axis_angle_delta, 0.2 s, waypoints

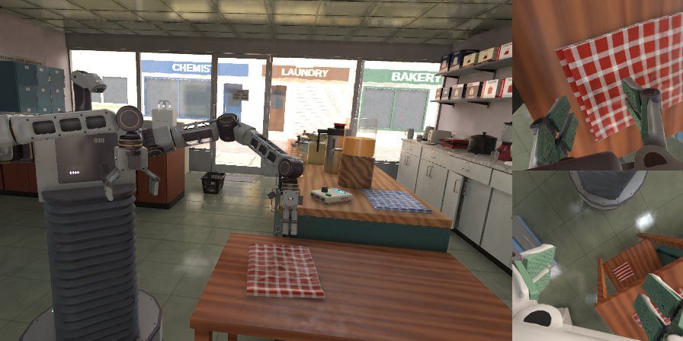R 502 72 1009, 0 0 -100, 0 100 0, 112. L 612 606 839, 20 -13 -97, 79 -56 24, 76. Camera 1437 -129 1295, -80 56 -21, 56 83 5

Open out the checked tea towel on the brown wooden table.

right position: 0.0 0.0 0.0; rotation: 0.70 -0.71 -0.06 0.1
left position: 1.2 -0.5 -1.5
